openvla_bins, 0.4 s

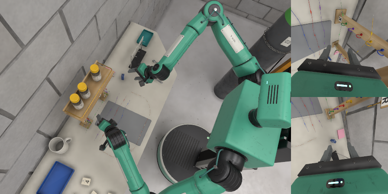R -69 -127 1115, -70 -1 72, -56 -63 -55, 51. L -233 124 1070, -48 -36 80, -59 -54 -60, 58. Base. Camera 2044, 9 -39 -92

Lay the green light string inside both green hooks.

128 128 128 128 128 128 118 132 131 121 124 133 124 141 128 128 128
